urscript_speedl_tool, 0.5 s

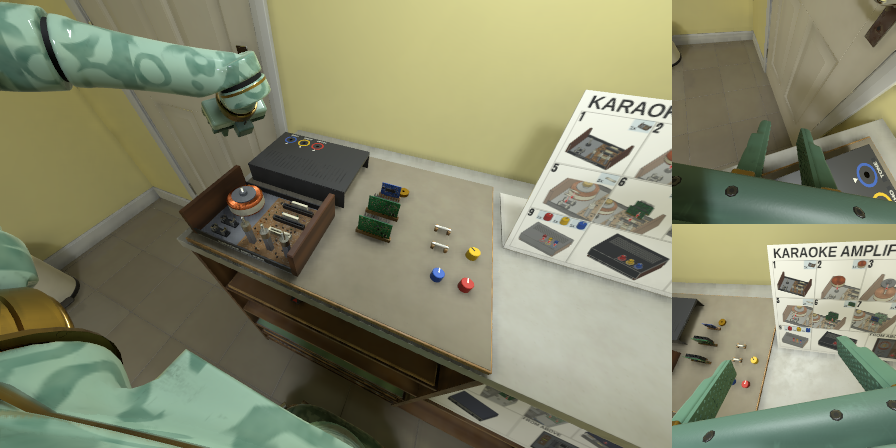R 400 82 144, 4 71 70, 100 0 -7, 110. L -246 268 531, -46 67 59, 79 0 61, 30. Base. Head 24 49. Camera 1262, 0 76 65, 100 0 0

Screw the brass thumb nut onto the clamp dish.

speedl(in_tool([0.000, 0.000, 0.000, 0.00, 0.00, 0.00]), a=5) # right
rq_move(0) # right
speedl(in_tool([-0.077, 0.081, -0.066, 0.23, -0.26, -0.23]), a=5) # left
rq_move(133) # left
set_base([0.000, 0.000, 0.000])
set_head([0.00, 0.00])
